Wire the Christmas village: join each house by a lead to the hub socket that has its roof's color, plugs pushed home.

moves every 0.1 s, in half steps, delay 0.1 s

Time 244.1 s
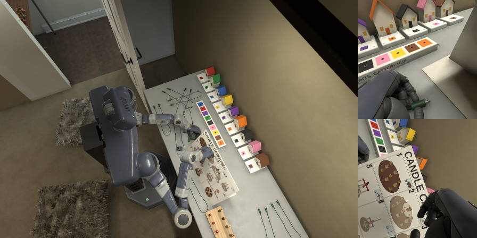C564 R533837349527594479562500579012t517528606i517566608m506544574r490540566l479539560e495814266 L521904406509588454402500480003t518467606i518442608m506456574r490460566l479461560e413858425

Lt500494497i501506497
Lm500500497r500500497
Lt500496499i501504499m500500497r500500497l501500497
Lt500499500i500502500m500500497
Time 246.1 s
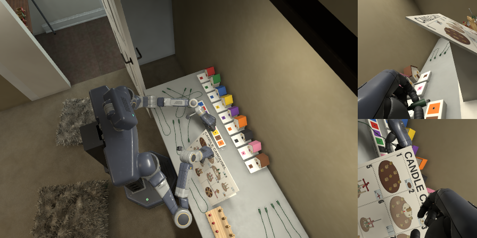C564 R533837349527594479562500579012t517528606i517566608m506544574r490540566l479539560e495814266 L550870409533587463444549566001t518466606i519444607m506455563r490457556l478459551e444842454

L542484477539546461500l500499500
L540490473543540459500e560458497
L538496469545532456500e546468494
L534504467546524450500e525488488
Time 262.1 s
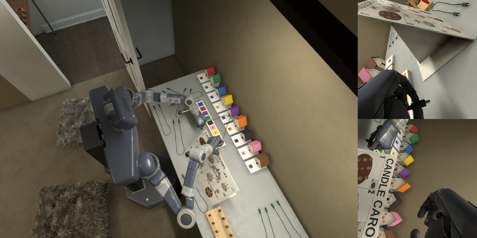C564 R550815358564577491514500599012t517528606i517566608m506544574r490540566l479539560e501801265 L532883428528596505456509589001t518466606i519443608m507456566r490458558l479459553e433840463

L565488557530506444500e488508495
L566488553532506443500
L566486547532502447500t500497499
L563486541530500452500i500505497m500499499r500499499l500500499
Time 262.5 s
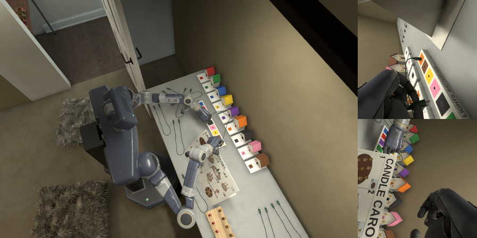C564 R550815358564577491514500599012t517528606i517566608m506544574r490540566l479539560e501801265 L548879440565573523462505592001t518466606i519443608m507456566r490458558l479459553e431843460

R498502500 L550488528523500462500t500496498m500499498
L533492517516498475500t500495498i501506497r500499498
L515496509509498487500m500500498l500499499
L502500502t501498499i501503499m500500499
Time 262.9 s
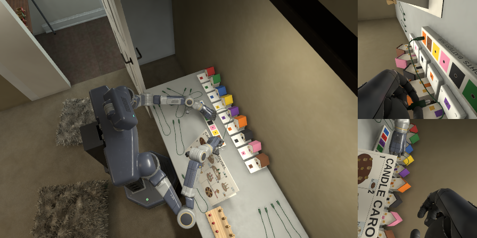C564 R550815358563577491514500599012t517528606i517566608m506544574r490540566l479539560e501801265 L557876445577555532462500592001t517466606i519444608m507455564r490457557l478459552e433844458

L498502500500500498500t501498499m500500501r500500501
Ll501501501
Lm500500502r500501502
hold
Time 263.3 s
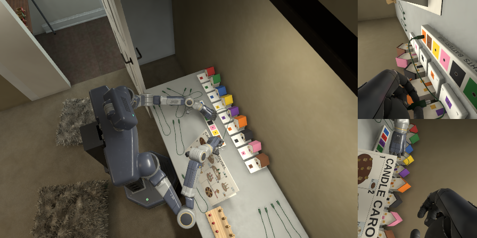C564 R550815358564577491514500599012t517528606i517566608m506544574r490540566l479539560e501801265 L557876445578554532462501592002t518466606i519443608m507455565r490458558l479459552e432844458

hold
L498502498
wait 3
B502497500
B509488500
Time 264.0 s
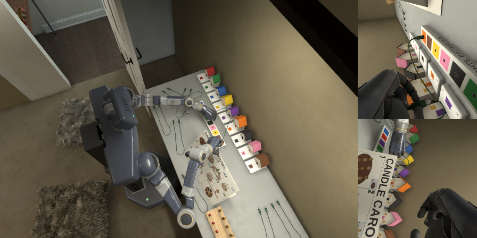C564 R550815358564577491514500599012t517528606i517566608m506544574r490540566l479539560e502801265 L557876445578554532462501592002t518466606i519443608m507455565r490458558l479459552e433844458

B518475500
B526464500
B530457499
B532455499
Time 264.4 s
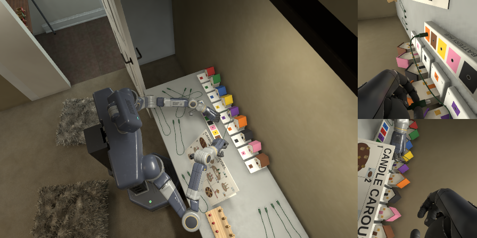C564 R562814350564577491514500599012t517528606i517566608m506544574r490540566l479539560e516801255 L569876437578554532462501592002t518466606i519443608m507455565r490458558l479459552e448844448

B530458500
B524466500
B516477500
B508489500
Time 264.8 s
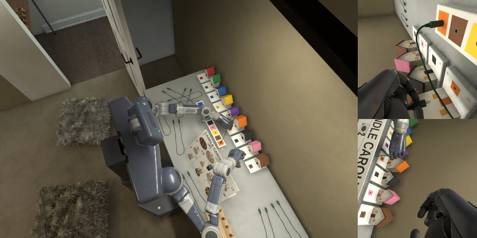C564 R581815337563577491514500599012t517528606i517566608m506544574r490540566l479539560e532801245 L588876425578555532462500592002t518466606i519443608m507455565r490458558l479459552e463844438

hold
hold
hold
hold
